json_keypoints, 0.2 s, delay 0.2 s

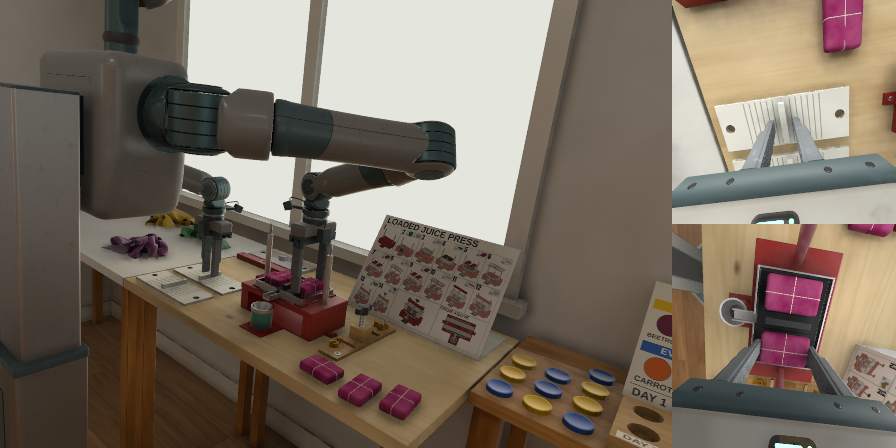R 463 -189 111, 0 0 -100, 100 0 0, 84. L 450 202 33, 0 0 -100, -1 -100 0, 34. Base. Camera -417 -927 542, 78 59 -22, 62 -77 11
{"right": {"points": [463.3, -189.0, 231.2, 410.9, -189.1, 111.4, 514.8, -188.8, 111.0]}, "left": {"points": [450.2, 202.1, 153.1, 449.5, 175.5, 33.0, 449.9, 229.3, 33.1]}, "base": [0.0, 0.0, 0.000]}

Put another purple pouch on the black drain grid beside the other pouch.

{"right": {"points": [463.4, -189.3, 223.8, 412.9, -188.9, 103.9, 513.6, -188.6, 103.7]}, "left": {"points": [450.4, 201.9, 142.8, 450.0, 175.3, 22.8, 450.3, 229.1, 22.9]}}
